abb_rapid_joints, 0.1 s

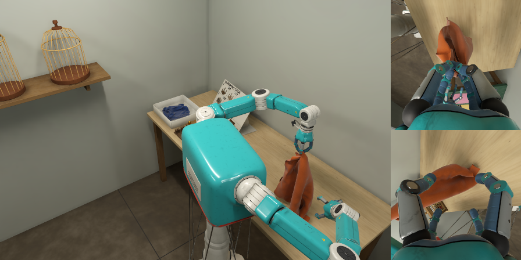R joints 41 81 -56 117 -76 35 18, 429 -254 243, 30 65 -70, -90 -5 -43, 89, tips 0 -52 123, 51 0 123, 0 51 123, -51 0 123. L joints 97 23 -64 81 -84 100 126, 435 -9 399, 0 0 -100, 68 73 0, 1, tips 0 3 124, 6 0 124, 0 -11 122, -11 0 122. Torso joints 571. Base. Camera -420 -893 1353, 26 76 -59, 94 -34 -2
T_ROB_R: MoveAbsJ [40.9,81.3,-56.1,117.3,-76.1,34.6,18.1], vmax, fine, tool0;
T_ROB_R: g_MoveTo 89.3;
T_ROB_R: Set_thumb [0.0,-51.6,123.0];
T_ROB_R: Set_index [51.3,0.0,123.4];
T_ROB_R: Set_middle [0.0,51.2,122.9];
T_ROB_R: Set_ring [-51.1,0.0,123.2];
T_ROB_L: MoveAbsJ [97.1,22.5,-64.3,80.6,-83.5,100.0,125.8], vmax, fine, tool0;
T_ROB_L: g_MoveTo 1.3;
T_ROB_L: Set_thumb [0.0,3.5,123.6];
T_ROB_L: Set_index [6.2,0.0,124.4];
T_ROB_L: Set_middle [0.0,-11.2,122.0];
T_ROB_L: Set_ring [-11.4,0.0,121.6];
Set_torso [570.9];
Set_base [0.0,0.0,0.0];

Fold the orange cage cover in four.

T_ROB_R: MoveAbsJ [36.0,81.2,-54.2,120.3,-74.4,27.1,13.6], vmax, fine, tool0;
T_ROB_R: g_MoveTo 89.4;
T_ROB_R: Set_thumb [0.0,-51.4,123.0];
T_ROB_R: Set_index [51.6,0.0,123.4];
T_ROB_R: Set_middle [0.0,51.5,122.9];
T_ROB_R: Set_ring [-51.2,0.0,123.2];
T_ROB_L: MoveAbsJ [100.6,23.5,-64.2,77.8,-80.4,101.5,124.7], vmax, fine, tool0;
T_ROB_L: g_MoveTo 0.0;
T_ROB_L: Set_thumb [0.0,-20.3,106.0];
T_ROB_L: Set_index [-27.1,0.0,96.1];
T_ROB_L: Set_middle [0.0,18.0,100.3];
T_ROB_L: Set_ring [16.5,0.0,100.8];
